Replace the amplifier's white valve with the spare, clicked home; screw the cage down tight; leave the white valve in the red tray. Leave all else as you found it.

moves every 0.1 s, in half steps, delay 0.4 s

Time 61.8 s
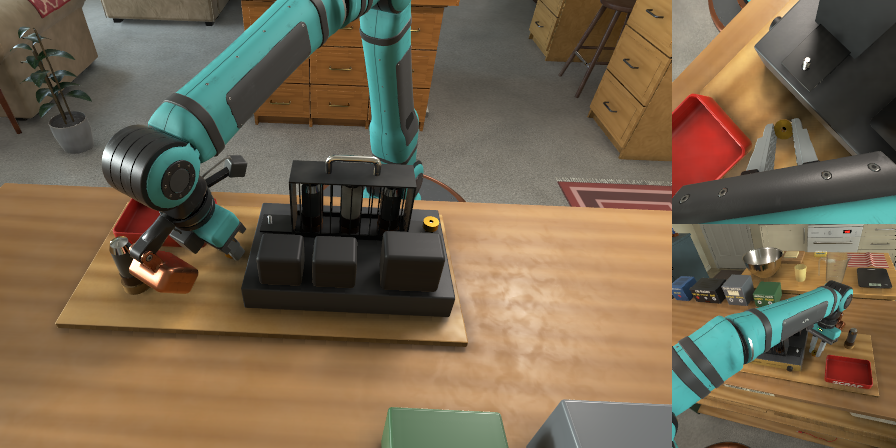C543 R459628377521592532583500445024

hold
R501484502
R501466502
R502432503
R504404502
R513376501495496503500
R526362499488490508500
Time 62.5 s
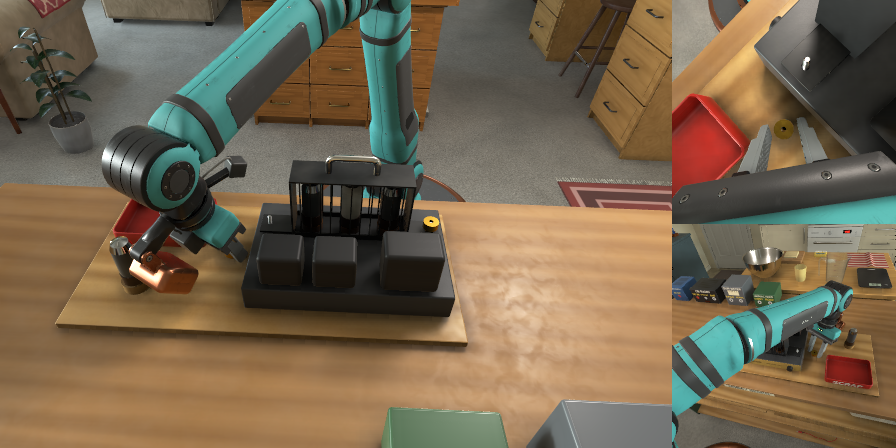C543 R459628377522592532583500445035

R550360500478480514500
R573364499470472517500
R595376499465464519500
R611386499465458515500
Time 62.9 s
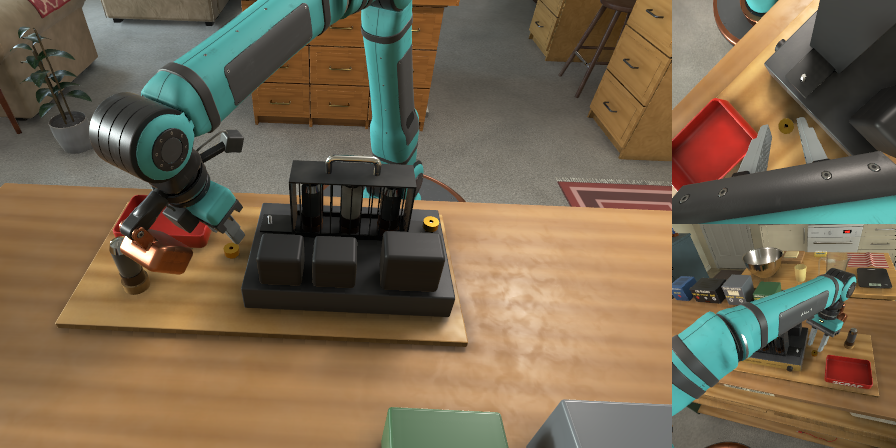C543 R459615377521592532583500445035

R624402500470454512500
R635420503479450507500
R645444506488448502500
R655464507496444499500
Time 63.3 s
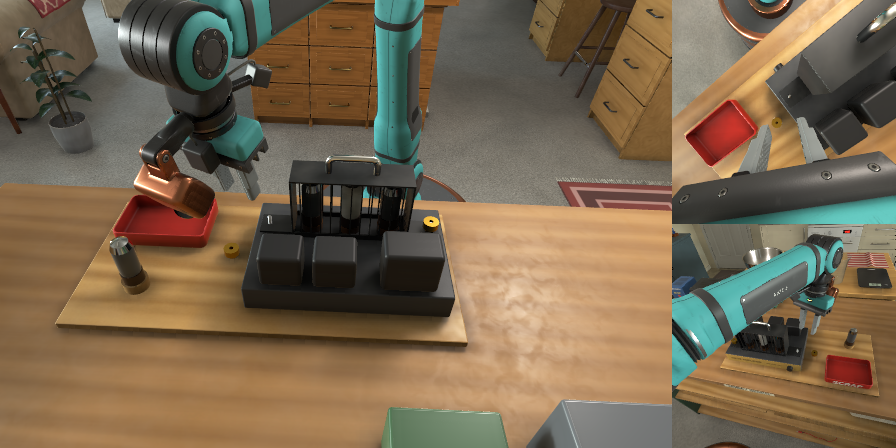C543 R468594376510597521590500456035

R662482509500442498500
R666492510504440500500
R668500512514440500500
R663504514524440503500
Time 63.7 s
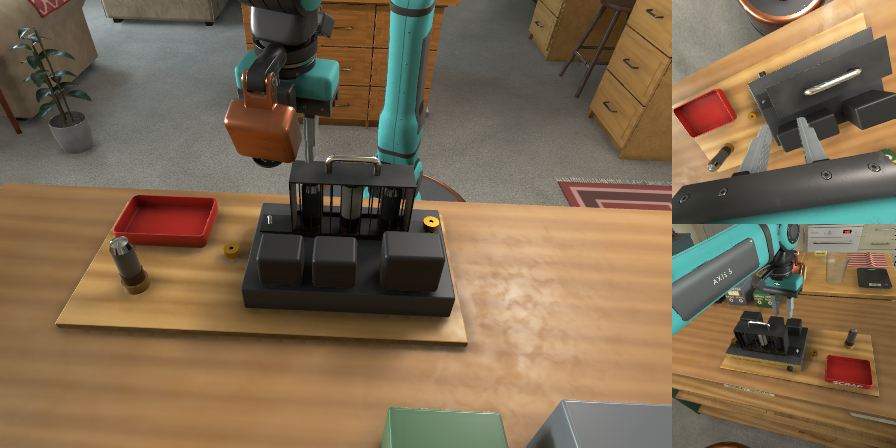C543 R489580376501600509598501482035

R651520516535446507500
R634538517542452512500
R602566516540464513500
R570592513532474512500
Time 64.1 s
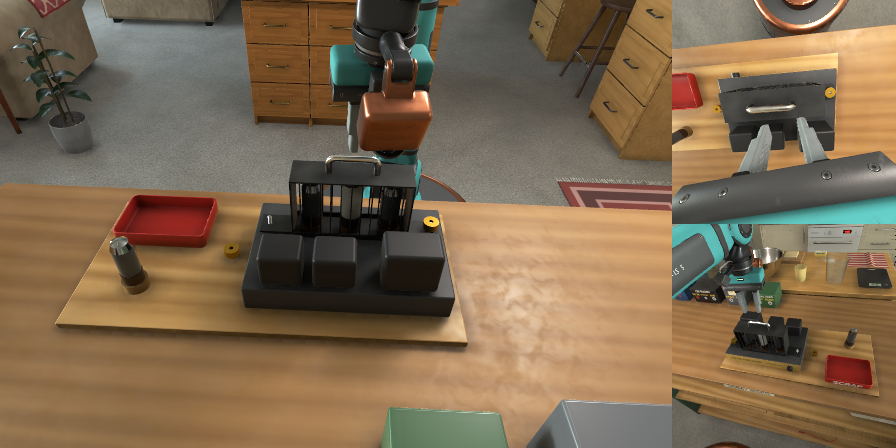C543 R514578378497599510599501514035

R536610508521486507500
R511614505
R498596504
R494570503
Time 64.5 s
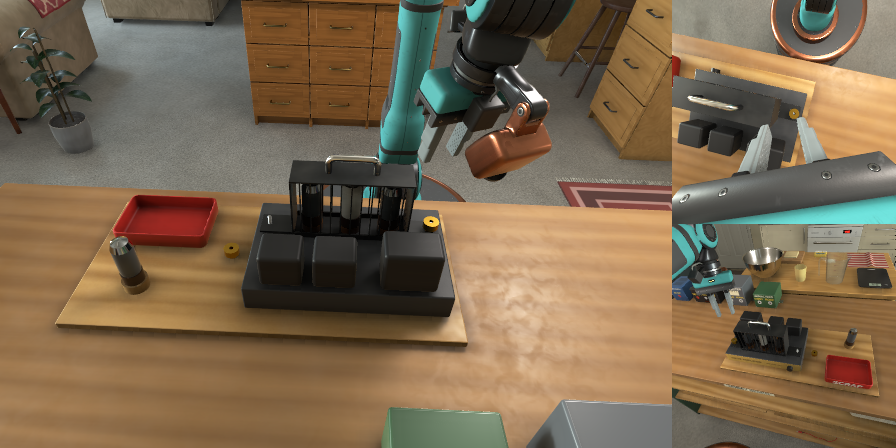C543 R537583380486595527591501542035

R496540503
hold
hold
R499500502
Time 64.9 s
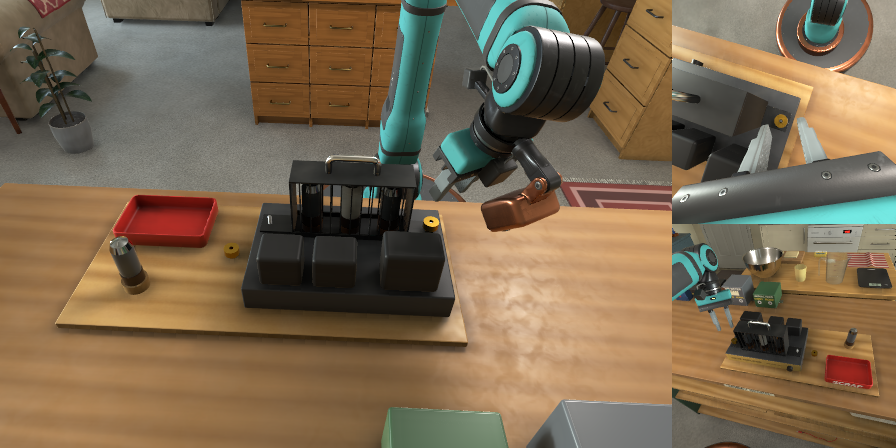C543 R541600380481592535588500547035

hold
hold
hold
hold
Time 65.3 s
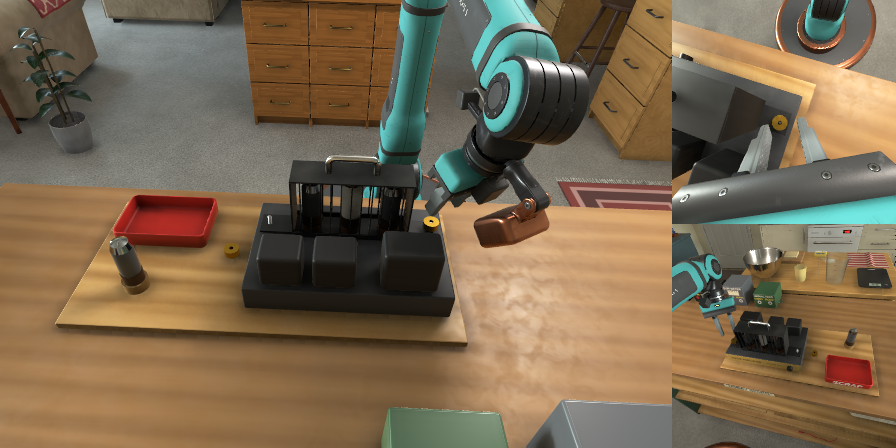C543 R541606381481592535588500547035

R496498503
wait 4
R495504504
R493510505500498500500
R487524507
R486536506498496499500
R488542505
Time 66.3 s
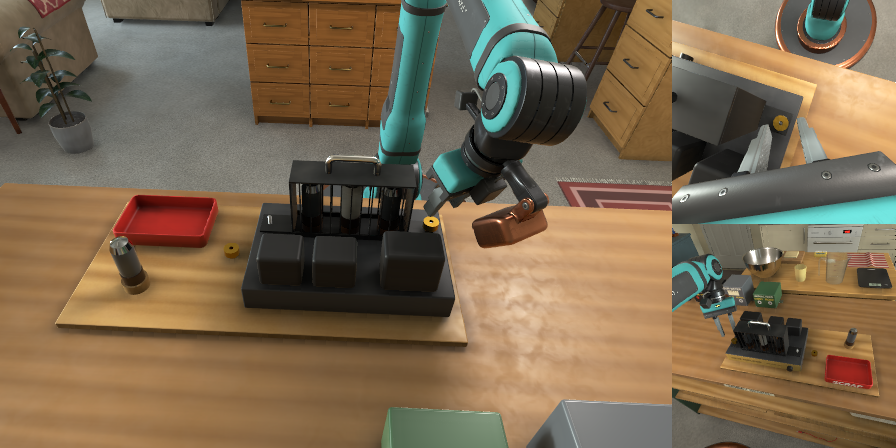C543 R540606381481592535588500547035

R494540503
R496532503
R499522502
hold
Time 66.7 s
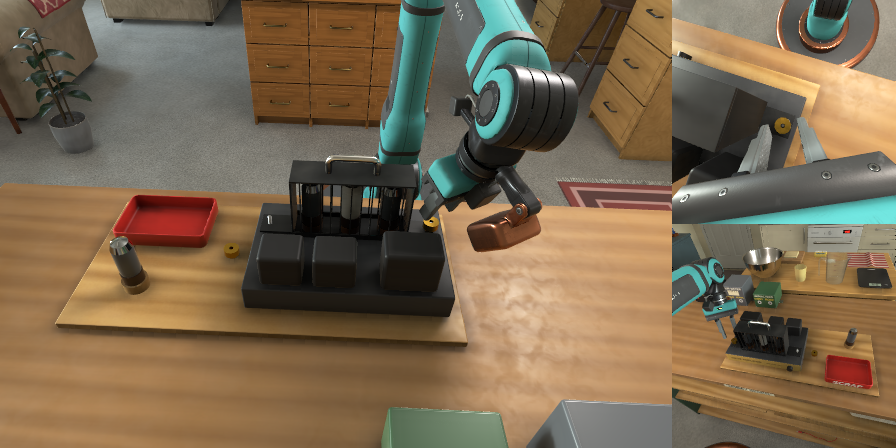C543 R539608381481592535588500548035

hold
hold
R499498502500500500465
hold
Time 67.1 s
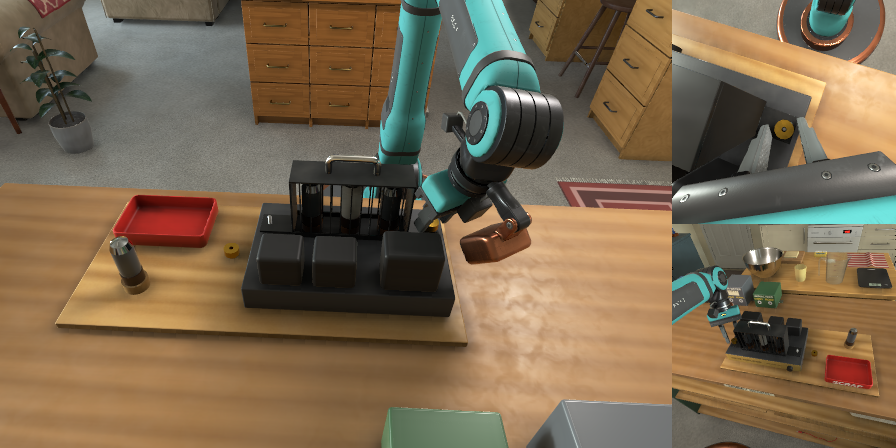C543 R538615381481592534587500549035

hold
hold
hold
hold
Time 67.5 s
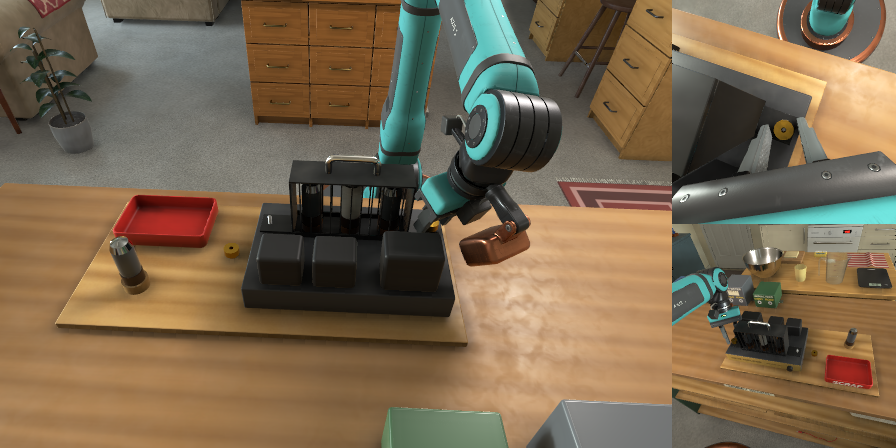C543 R538616381481592534587500549029

R499498502500474500500
R499498502500446500500
R498498503500408500500
R499498502500382500500
R500498503500362500500
R500498503500352500500
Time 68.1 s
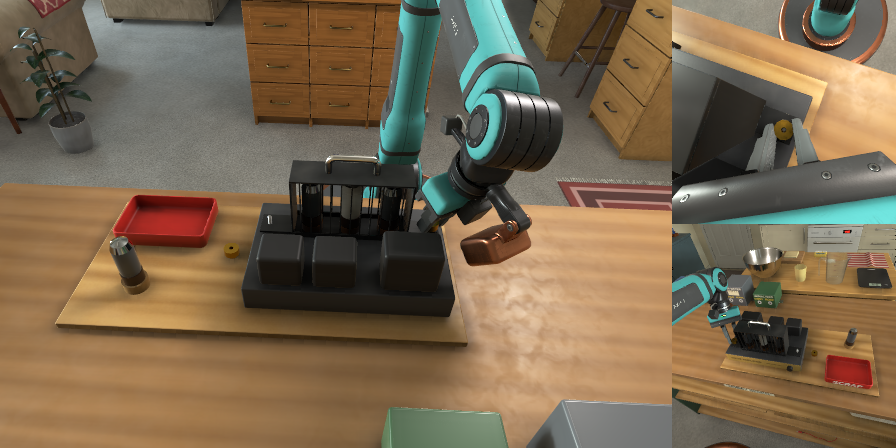C543 R538616381479592533585500553023

R499498503502350499500
R501498504502352499500
R500498504502358502500
R501498504502366502500
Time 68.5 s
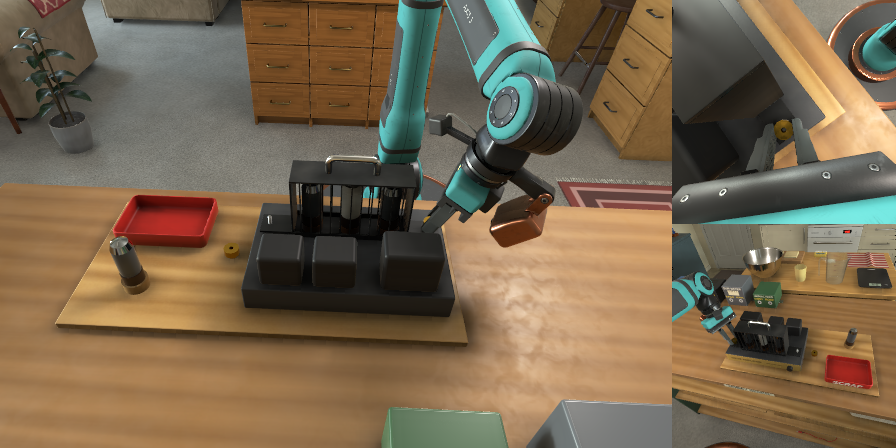C543 R538616381463592513536501593023

R500498504501378503500
R501498505501394503500
R500498506502440501500
R500498506501498502513
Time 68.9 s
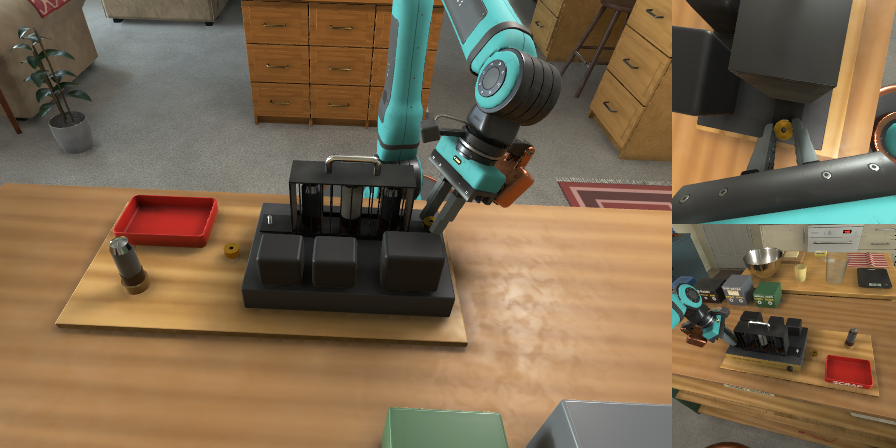C543 R538616381465592482457501590022

R499498506503556500500
R499496506501596502500
R500498503501618502500
R499498501501634501500
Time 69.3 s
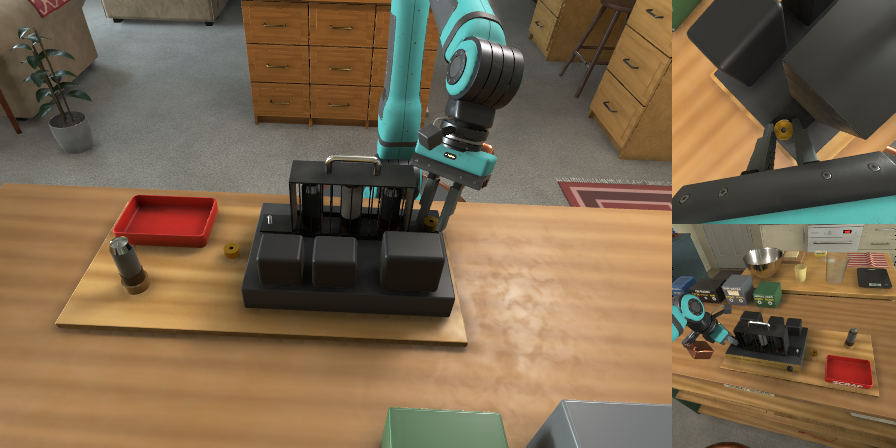C543 R538616380479592467418501557022

R501498503500644500500
R499496502500652500500
R499496504500656502500
R498496504500656502500
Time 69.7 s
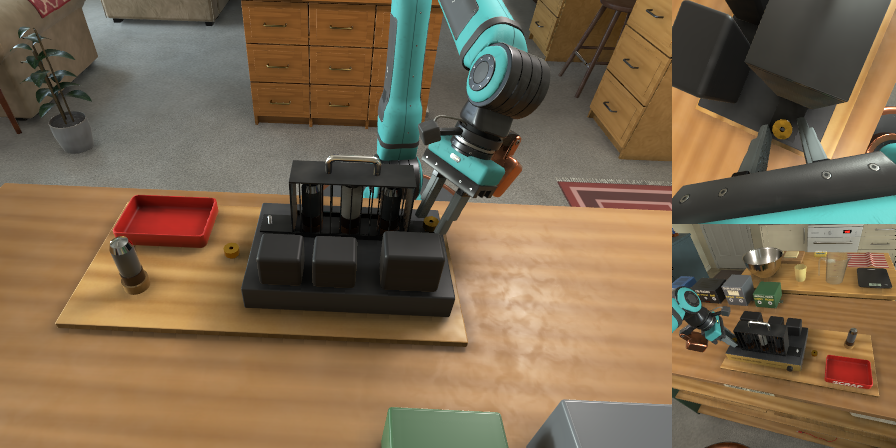C543 R538616381466592482454500589035

R499498502500648502500
R501498502500628500500
R500498503500592500500
R500498503500530500500
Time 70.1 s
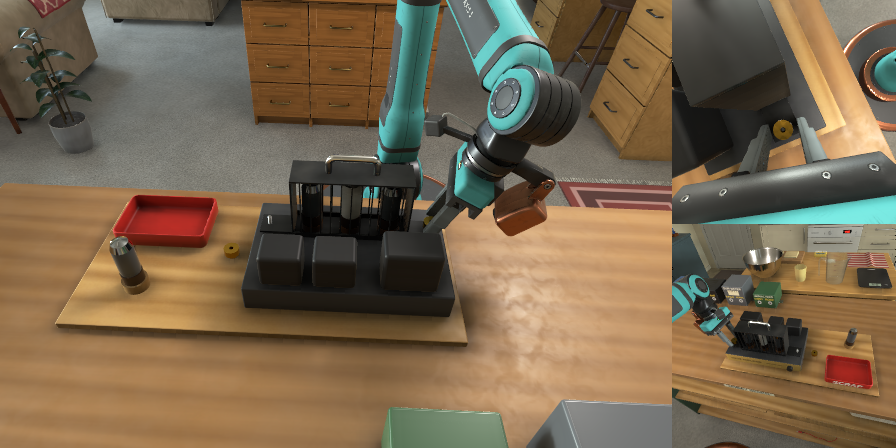C543 R538616381464592513535500594035

R501496503500470500465
R501498503500414500500
R499498502500380500500
R499498502500360500500
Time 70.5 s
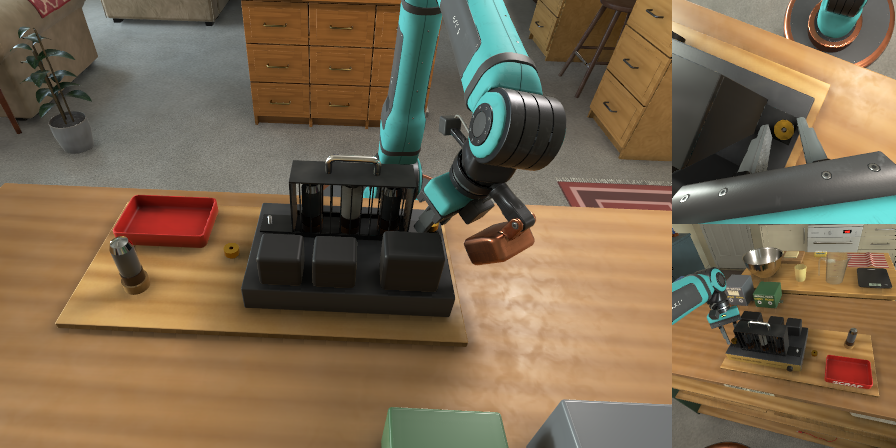C543 R538616381480592533585500552035

R500498503501350502500
R501498502501346502500
R501498502501346502500
R500498504502354502500
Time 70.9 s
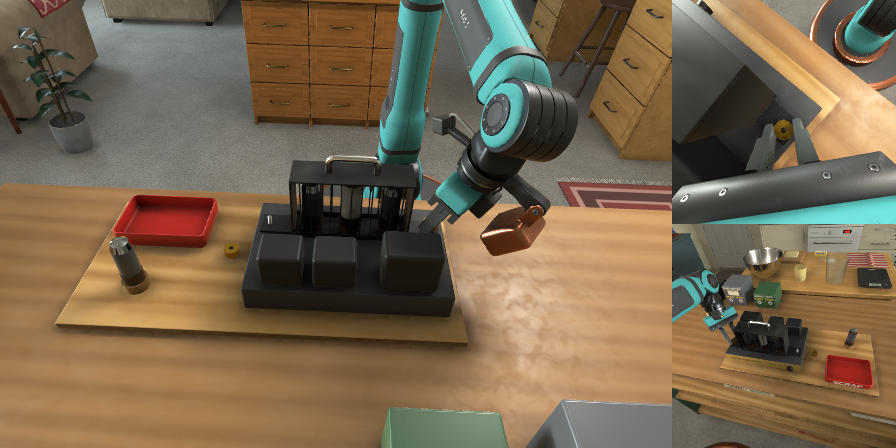C543 R538616381468592521556500583024

R501498504502362500500
R501498504502380501500
R501498505501400503500
R500498506500434503500
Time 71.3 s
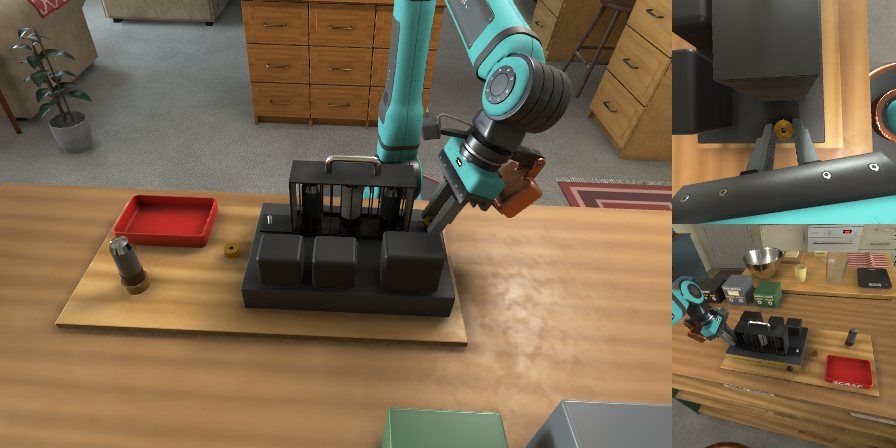C543 R538616381462592494486501599024

hold
hold
hold
hold
